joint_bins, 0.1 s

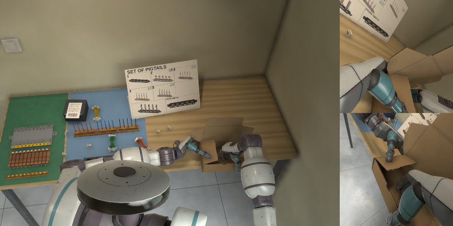R joints 49 38 -25 93 58 -85 -32, 695 -292 834, -14 -20 -97, 56 79 -24, 78, tips 22 7 153, 29 106 154, 6 104 154. L joints 58 28 -69 97 2 -27 145, 725 -154 876, 19 -96 -22, -92 -25 32, 119, tips 24 16 151, 30 -129 153, 6 -130 155. Torso joints 505. Base. Camera -302 -231 2403, 61 17 -78, 28 -96 1

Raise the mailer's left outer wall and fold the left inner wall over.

128 128 128 128 128 128 127 168 128 128 128 128 128 128 128 126 128 128 127 128 132 128 110 127 232 128 128 128 128 128 128 128 128 128 128 128 128 128
